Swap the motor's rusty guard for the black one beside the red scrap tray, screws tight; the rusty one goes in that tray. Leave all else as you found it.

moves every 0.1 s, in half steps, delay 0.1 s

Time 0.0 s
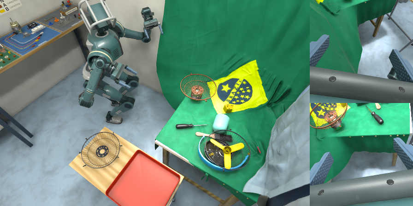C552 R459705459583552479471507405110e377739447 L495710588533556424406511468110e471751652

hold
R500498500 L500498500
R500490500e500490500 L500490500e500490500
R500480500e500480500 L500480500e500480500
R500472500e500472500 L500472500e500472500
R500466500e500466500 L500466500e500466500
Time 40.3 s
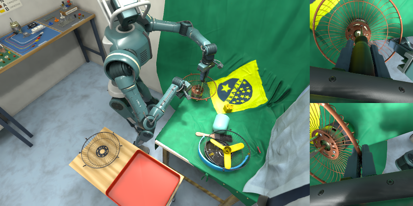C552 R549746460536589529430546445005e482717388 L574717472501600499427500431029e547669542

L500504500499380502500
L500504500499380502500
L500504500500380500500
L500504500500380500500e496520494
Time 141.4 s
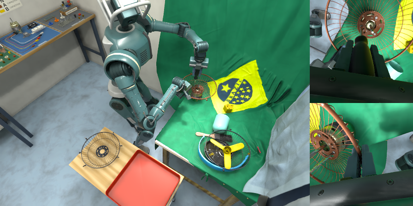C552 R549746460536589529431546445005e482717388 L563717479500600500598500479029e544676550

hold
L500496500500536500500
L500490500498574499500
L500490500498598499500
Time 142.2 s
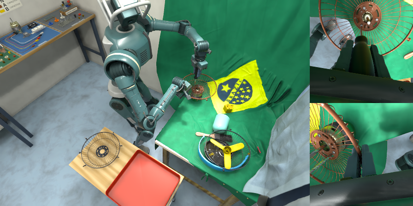C552 R549746460536589529431546445005e482717388 L563716478500600500533500405029e545672550

L498498499500618500500
L500500500501618498500
L500500500499618497500
L500498500498618499500
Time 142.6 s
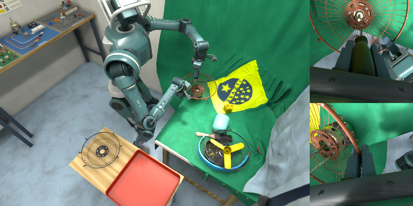C552 R549746460536589529431546445005e482717388 L563716478500600500447500415029e546669551

L500498500500620500500
L500500500500618500500
L498500499498618499500
L499500502498618499500
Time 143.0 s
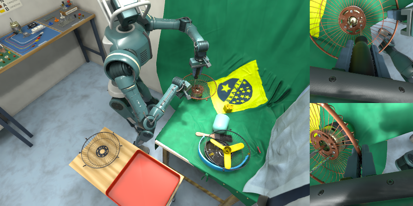C552 R549746460536589529431546445005e482717388 L563716478500600500401500489029e546667551

L499498502501618498500
L500498500501618498500
L498500499500618500500
L500500500500618500500
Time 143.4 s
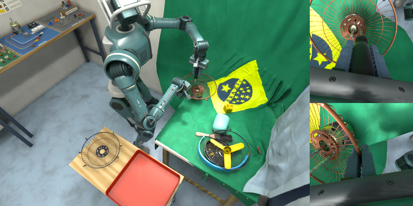C552 R549746460536589529431546445005e482717388 L563715478500600500429500571029e546665551

L500498500498618499500
L499498502498618499500
L499500502501616498500
L500502500501614498500
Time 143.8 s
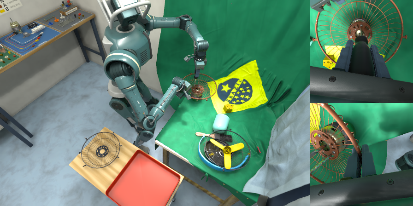C552 R549746460536589529431546445005e482717388 L563715479500600500511500599029e546664552

L501504498500596500500
L500508500500516500500
L498510499500436500500
L498508499500396500500
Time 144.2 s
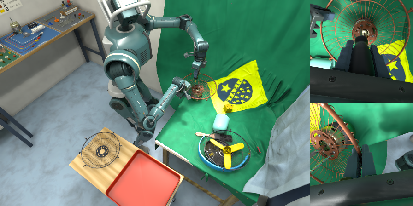C552 R549746460536589529431546445005e482717388 L563717479500600500545500589029e546663552

L500506500499384502500
L500506500499382502500
L500506500499380502500
L500506500500380500500
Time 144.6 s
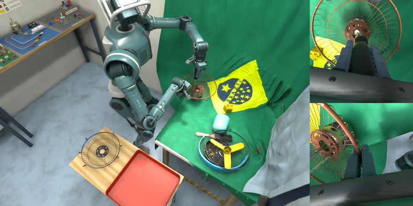C552 R549746460536589529431546445005e482717388 L563717478500600500463500593029e546665552

L500506500500380500500
L500506500500380500500
L500506500499378502500
L500506500499378502500
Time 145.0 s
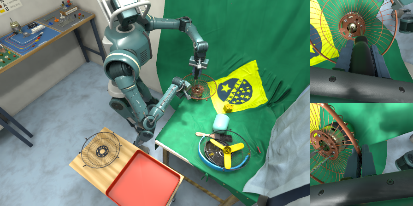C552 R549747460536589529431546445005e482717388 L563717478501600500404500529029e546667551

L500506500499380502500
L500506500501380503500
L500506500502380501500
L499506502500380500500
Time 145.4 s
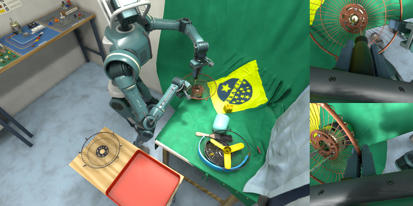C552 R549746460536589529431546445005e482717388 L563717478500600500418500442029e546669551

L499506502500382500500
L500506500499382502500
L500506500499380502500
L500506500499380502500
